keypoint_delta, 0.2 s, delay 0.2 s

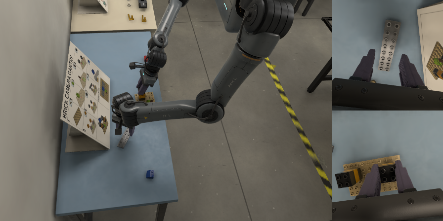R -49 1049 862, -35 93 -8, -23 0 97, 31. L -102 1072 639, 0 100 0, -94 0 35, 49. Base. Camera 1127, 6 82 58, 100 -7 0

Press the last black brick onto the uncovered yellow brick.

R501509500497501511502501489 L500500500 B500500500
